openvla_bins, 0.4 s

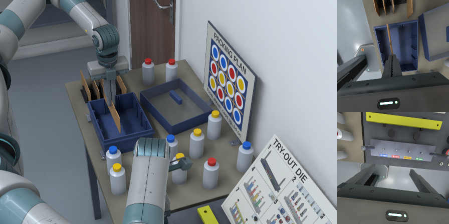R -38 291 1237, -1 77 64, 30 61 -73, 128. L -200 -37 1736, -1 77 64, 94 -21 28, 2. Base. Camera 1228, 1 -77 -64

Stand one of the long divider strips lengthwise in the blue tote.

128 128 128 128 128 128 255 127 140 139 128 128 128 0 128 128 128
